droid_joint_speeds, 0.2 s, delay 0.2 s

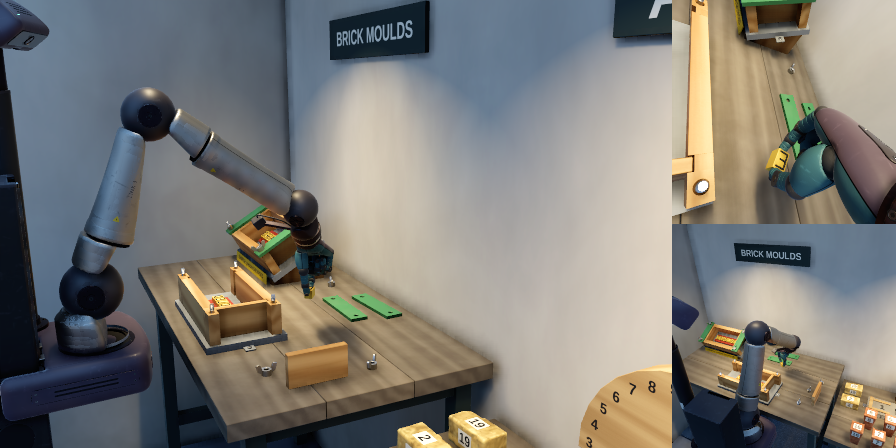R joints 9 22 1 103 46 44 -89, 532 36 106, -1 0 -100, 64 77 -1, 13, tips 15 27 124, 15 65 125, 7 45 63, -10 43 56, -22 42 51. Torso joints 614. Base. Camera -68 -1269 575, 45 87 -22, 89 -46 -2

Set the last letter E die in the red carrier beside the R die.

[-0.83, -0.38, -0.43, 0.23, -1.19, -0.45, 2.20, 1.00, 0.000, 0.000, 0.000, 0.000, 0.000, 0.000, 0.000, 0.000, 0.000, 0.000, 0.000, 0.000, 0.000, 0.000, 0.000, 0.000, 0.000, 0.000, 0.00]
